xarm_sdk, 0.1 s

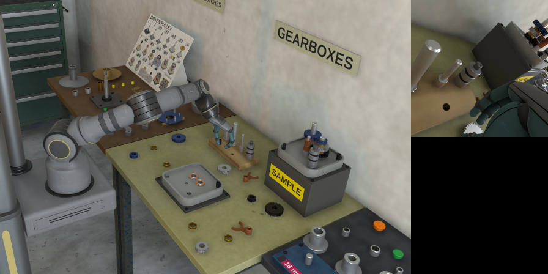R 604 -58 81, 0 0 -100, 51 -86 0, 22, tips 12 22 104, 20 57 106, 5 57 105. Base. Camera -259 -1198 947, 49 71 -51, 84 -53 6
arm.set_servo_cartesian([604.0, -57.8, 80.8, -179.7, 0.0, 30.8])
arm.set_gripper_position(234)
arm.move_thumb(12.5, 22.0, 104.4)
arm.move_index(20.0, 57.0, 105.6)
arm.move_middle(5.0, 56.7, 105.1)
base.move(0.0, 0.0, 0.0)

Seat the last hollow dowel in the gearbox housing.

arm.set_servo_cartesian([632.9, -8.8, 82.4, -179.7, 0.0, 30.1])
arm.set_gripper_position(243)
arm.move_thumb(12.4, 21.2, 104.4)
arm.move_index(20.1, 56.7, 105.7)
arm.move_middle(4.9, 57.0, 105.2)
base.move(-0.2, 0.0, 0.0)
